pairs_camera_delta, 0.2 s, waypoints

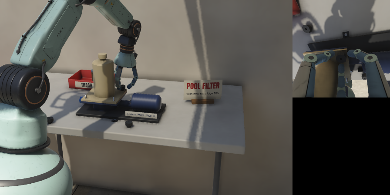R -103 -54 1549, -14 92 36, 59 37 -72, 40, tips 0 -28 147, 25 13 146, -24 15 147. Base. Camera 1389, -1 -93 -38

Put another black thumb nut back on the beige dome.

position x=+0 y=-12 z=-5 thumb thumb_x=+0 thumb_y=+0 thumb_z=+0 index index_x=+0 index_y=+1 index_z=+0 middle middle_x=+0 middle_y=+0 middle_z=+0 | base forward=+0 left=+0 turn_left=+0.0
